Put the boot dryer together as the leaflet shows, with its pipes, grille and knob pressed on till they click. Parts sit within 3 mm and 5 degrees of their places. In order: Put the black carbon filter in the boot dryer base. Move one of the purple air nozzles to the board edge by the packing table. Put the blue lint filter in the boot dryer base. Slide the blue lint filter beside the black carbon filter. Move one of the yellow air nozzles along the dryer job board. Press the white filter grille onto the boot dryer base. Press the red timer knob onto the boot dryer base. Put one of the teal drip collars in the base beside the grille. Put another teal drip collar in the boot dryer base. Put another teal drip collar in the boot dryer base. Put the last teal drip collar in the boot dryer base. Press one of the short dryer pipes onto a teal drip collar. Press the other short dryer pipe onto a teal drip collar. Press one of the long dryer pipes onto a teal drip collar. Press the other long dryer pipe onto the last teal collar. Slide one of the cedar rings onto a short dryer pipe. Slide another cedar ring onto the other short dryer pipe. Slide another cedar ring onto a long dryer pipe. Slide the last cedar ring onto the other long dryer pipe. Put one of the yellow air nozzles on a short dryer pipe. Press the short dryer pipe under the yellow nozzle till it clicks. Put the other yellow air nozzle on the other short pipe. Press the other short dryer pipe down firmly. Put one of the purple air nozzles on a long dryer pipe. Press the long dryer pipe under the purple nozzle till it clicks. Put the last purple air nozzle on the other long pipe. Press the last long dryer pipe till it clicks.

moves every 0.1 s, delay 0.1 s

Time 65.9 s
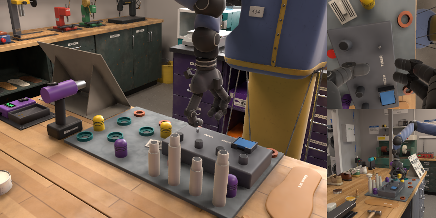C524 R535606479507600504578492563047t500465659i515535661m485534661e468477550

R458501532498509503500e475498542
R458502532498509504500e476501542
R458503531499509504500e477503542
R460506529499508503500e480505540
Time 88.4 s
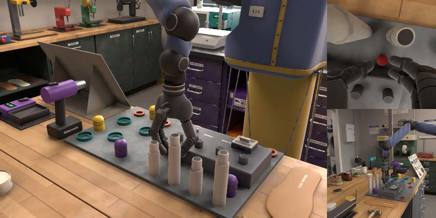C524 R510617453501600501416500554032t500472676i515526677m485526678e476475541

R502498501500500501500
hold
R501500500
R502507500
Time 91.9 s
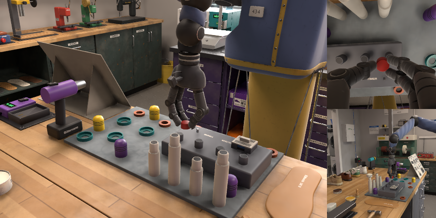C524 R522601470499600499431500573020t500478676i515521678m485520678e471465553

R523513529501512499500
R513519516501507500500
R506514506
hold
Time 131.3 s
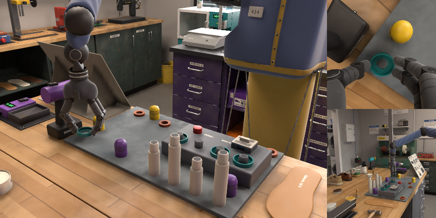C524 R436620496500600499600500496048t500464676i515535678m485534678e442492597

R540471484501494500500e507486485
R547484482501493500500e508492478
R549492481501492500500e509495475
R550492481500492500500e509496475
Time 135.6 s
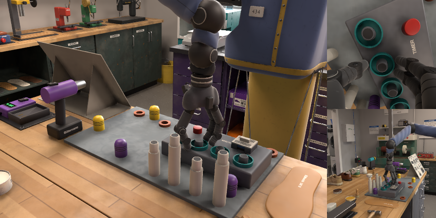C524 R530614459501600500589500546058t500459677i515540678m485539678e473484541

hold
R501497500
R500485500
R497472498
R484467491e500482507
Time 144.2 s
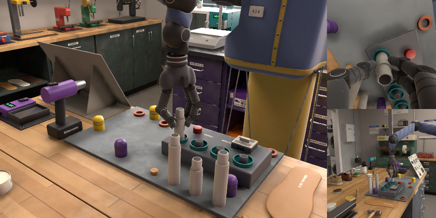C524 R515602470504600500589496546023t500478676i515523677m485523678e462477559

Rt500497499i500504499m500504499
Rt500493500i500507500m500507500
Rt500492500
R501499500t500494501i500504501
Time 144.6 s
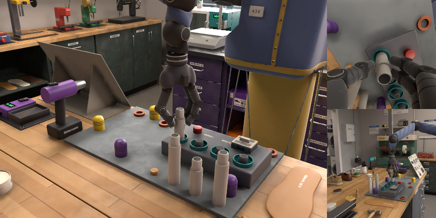C524 R515601470505600500589496546032t500473675i515527677m485527677e462477559

hold
hold
R502492500
R502479500
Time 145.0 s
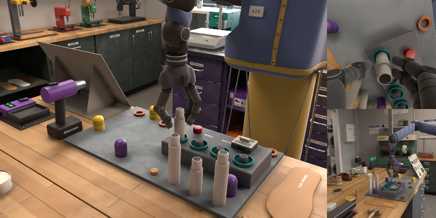C524 R515601470505600500589496546041t500467676i515531678m485531678e462477559

R502466496
R504457488e510476499
R507463475
R509477459500500501500
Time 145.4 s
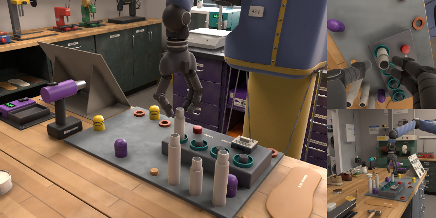C524 R515589468505600500589496546042t500467676i515531678m485531678e464469560

R511493449500500502500
R512501446
R512503447499500502500e535506457
R512503448
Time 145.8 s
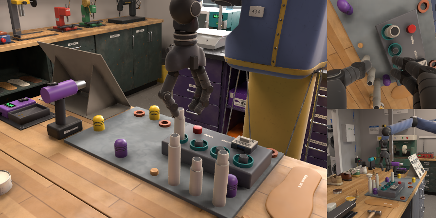C524 R519584447504600501589497546042t500467676i515531678m485531678e476468545

R512508450499500502500
R510518455499501502500
R508525466
R505528482498500502500
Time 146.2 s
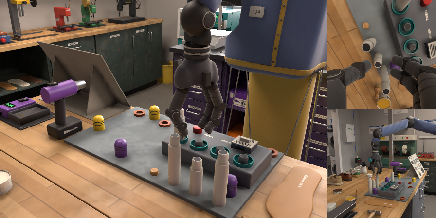C524 R523588426502600501589498546042t500467676i515531678m485531678e492472527

R502522494
R501510500
hold
R501499501500500500500
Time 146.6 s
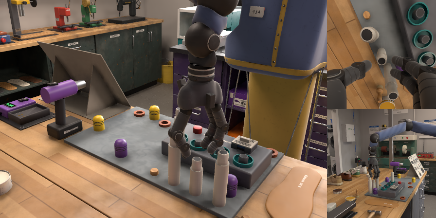C524 R524597421500600500589500546042t500467676i515531678m485531678e495478523

R501499500
hold
R502505500
R501515501
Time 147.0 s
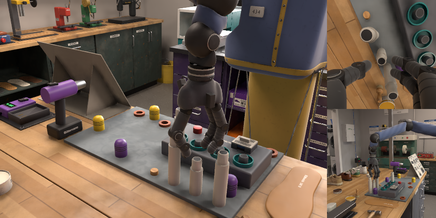C524 R524597421501600500589500546042t500467676i515531678m485531678e495479523

R501526501e503517492
R501535500
R502533500
R502524501
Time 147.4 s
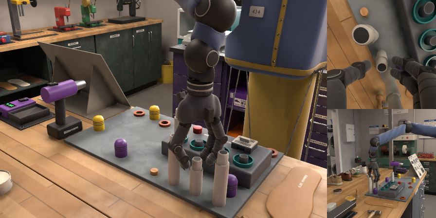C524 R524605421501600500589499546042t500467676i515531678m485531678e495485521

R502513500
hold
hold
hold
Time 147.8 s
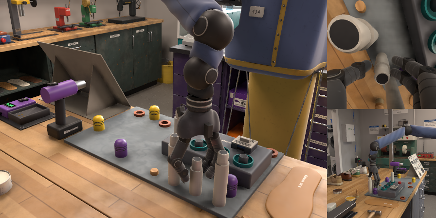C524 R524615421501600500589499546042t500467676i515531678m485531678e494490520

hold
Rt500508500i500492500m500492500
Rt500512500i500488500m500488500
Rt500503499i500498499m500498499
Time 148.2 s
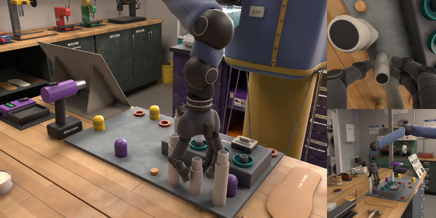C524 R524615421501600500589500546039t500469676i515530678m485530678e494489520

Rt500512496i500490497m500490497
Rt500522491i500483494m500483494
Rt500529487i500477492m500477492
Rt500527488
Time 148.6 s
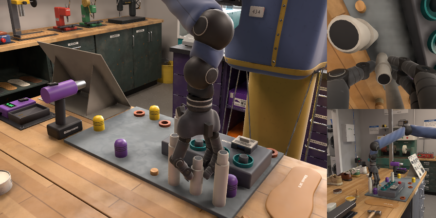C524 R524615421501600500589500546021t500478675i515522677m485522677e494489520

Ri500478492
hold
Rm500478492
hold
R501493501
R501482500
R502469501
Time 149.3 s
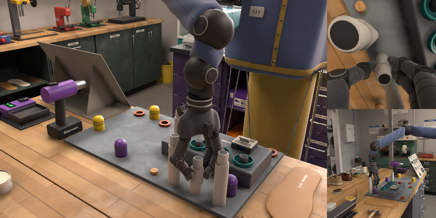C524 R524614421501600500589500546021t500478675i515522677m485521677e494489520

R502458502
R502452507e502471507
R503454516501500500500
R505463528
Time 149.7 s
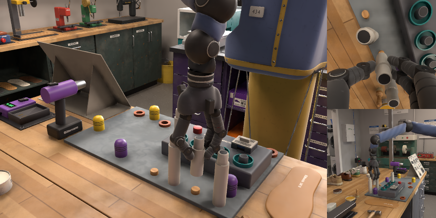C524 R524598422500600499589500546021t500478675i515521677m485521677e493478523

R506475539
R506488546501500499500
R508497548
R508504548502500498500e476500524
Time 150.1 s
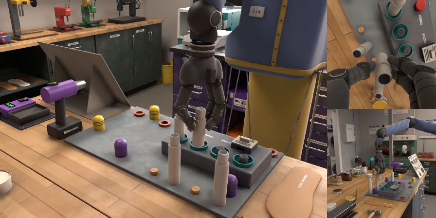C524 R526587438500600499589500546021t500478675i515521677m485521677e484470535

R509508547
R507513538
R505518522
R503517509
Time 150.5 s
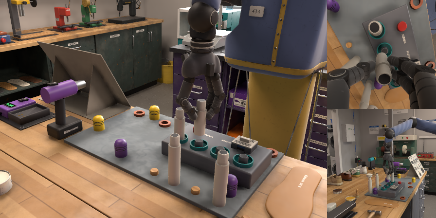C524 R529590457502600500589498546021t500478675i515521677m485521677e474470545

hold
hold
R501498501501500500500
hold
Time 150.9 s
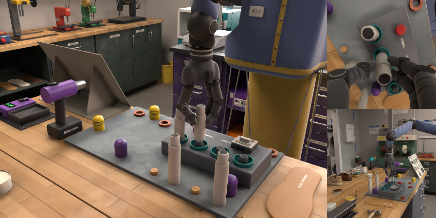C524 R529595459502600501589498546021t500478675i515521677m485521677e473473545

hold
R501502500500500499500
R501505500
R501507500
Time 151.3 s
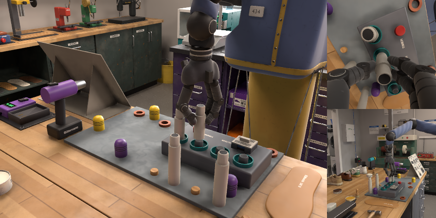C524 R529595459503600502589497546021t500478675i515521677m485521677e473473545

R502507500499500500500
R502508501
R502509501
R502508500
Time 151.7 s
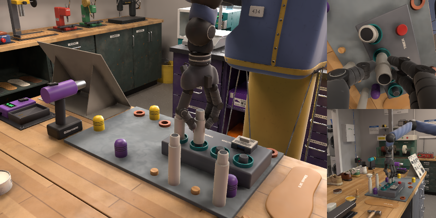C524 R529598459503600501589496546021t500478675i515521677m485521677e472476545

R502506500
hold
hold
hold
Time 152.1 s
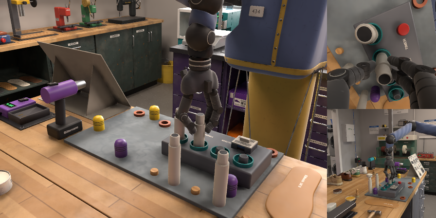C524 R529602459504600501589496546021t500478675i515521677m485521677e472478545

hold
R501503500
R501506500e501503498
R502508501
R501510501
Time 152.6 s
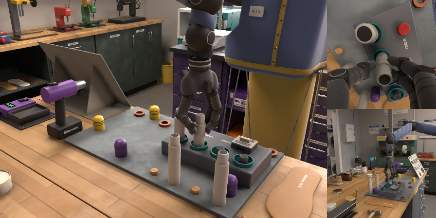C524 R529602459504600501589497546021t500478675i515522677m485522677e472478544

hold
hold
R501504501
R502500501
R502498501
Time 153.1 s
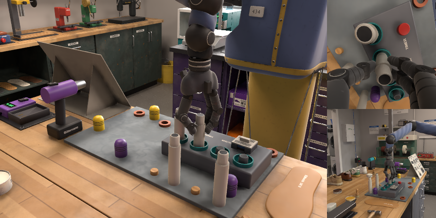C524 R529602459504600501589496546021t500478675i515521677m485521677e472478544

R501496501
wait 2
Rt500514494i500489496m500489496
Rt500501500i500499500m500499500
Rt500499500i500501500m500501500
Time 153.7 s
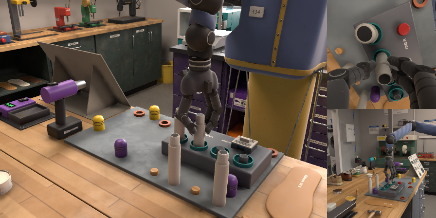C524 R529602459504600501589496546021t500478675i515522677m485522677e472477545

Rt500498500i500503500m500503500
Rt500497499i500503499m500503499
Rt500493500i500507500m500507500
Rt500493500m500508500
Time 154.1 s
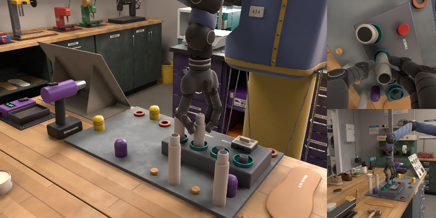C524 R529601459503600501589497546028t500475675i515525677m485525678e472477545

R502499500t500495501m500505501
Rt500497501
hold
R502493500
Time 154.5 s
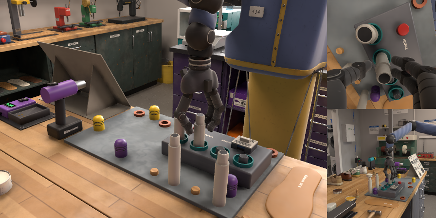C524 R529601459504600501589496546041t500468676i515530678m485532678e472477545

R501483500i500501500
R500471499
R498461495
R493460486e509477501
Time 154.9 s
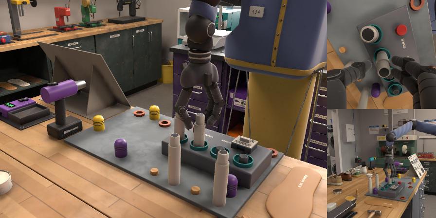C524 R529595459503600501589497546042t500467676i515531678m485532678e472473546

R485469475500500501500
R479480466
R475490462500500502500
R474496461
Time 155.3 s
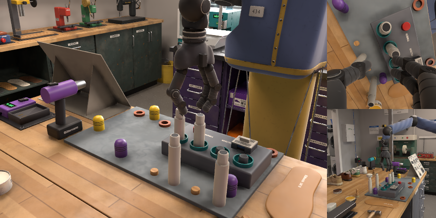C524 R522581449503600501589497546042t500467676i515531678m485532678e477466545

R475500462499500502500e519505478
R481507471
R490513483499500502500
R496514494
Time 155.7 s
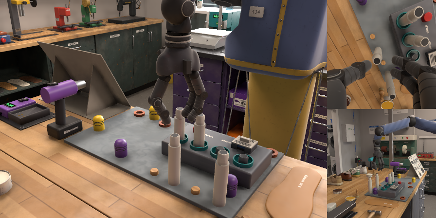C524 R511582433502600501589498546042t500467676i515531678m485532678e484467536

R500507499
hold
hold
hold
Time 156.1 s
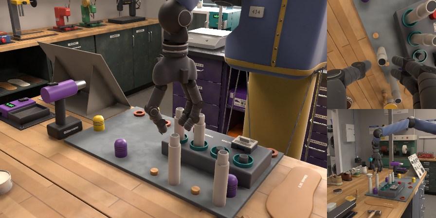C524 R510586432501600500589499546042t500467676i515531678m485532678e485470535

R502510500499500501500
R502522500
R502533500
R502539500
